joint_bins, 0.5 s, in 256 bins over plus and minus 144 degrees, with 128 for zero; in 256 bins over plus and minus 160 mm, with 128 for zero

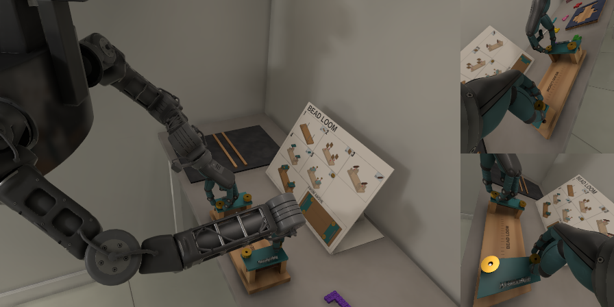R joints 54 19 -52 63 79 -72 -56, 615 -60 98, 0 -1 -100, 11 99 -1, 21, tips 15 26 124, 24 63 126, 6 63 126, -10 40 66. L joints 28 33 -57 123 11 -87 58, 442 71 98, -1 1 -100, -99 10 1, 22, tips 15 -26 125, 24 -62 126, 6 -64 125, -10 -40 66. Torso joints 410. Base. Camera 586 -791 866, -11 82 -56, 99 14 0

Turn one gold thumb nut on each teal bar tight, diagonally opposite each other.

119 131 130 147 92 132 187 9 129 137 126 127 124 127 127 124 126 128 128 124 137 137 125 122 164 150 80 9 129 118 125 127 132 126 128 133 126 128 128 124 129 128 128 128
